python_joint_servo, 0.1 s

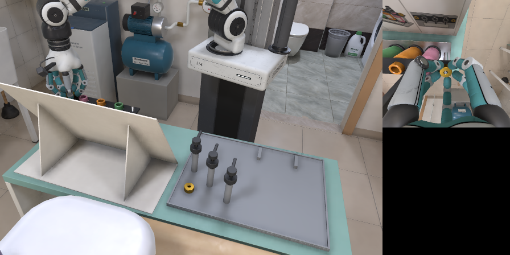R joints 29 34 86 0 60 99, 586 -291 127, 0 0 -100, -61 -79 0, 26, tips 0 -22 145, 20 -8 145, 14 15 145, -10 18 144, -20 -6 146. Torso joints 693. Base. Camera 1134 447 634, -71 -38 -60, -50 86 5
arm.servo_j([0.506, 0.597, 1.502, -0.003, 1.043, 1.725])
arm.gripper.move(0.026)
arm.move_thumb(0.000, -0.022, 0.145)
arm.move_index(0.020, -0.008, 0.145)
arm.move_middle(0.014, 0.015, 0.145)
arm.move_ring(-0.010, 0.018, 0.144)
arm.move_little(-0.020, -0.006, 0.146)
torso.move(0.693)
base.move(0.000, 0.000, 0.000)

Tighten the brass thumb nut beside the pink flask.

arm.servo_j([0.505, 0.587, 1.498, -0.003, 1.056, 1.726])
arm.gripper.move(0.027)
arm.move_thumb(0.000, -0.021, 0.145)
arm.move_index(0.019, -0.008, 0.145)
arm.move_ring(-0.010, 0.019, 0.144)
arm.move_little(-0.020, -0.006, 0.145)
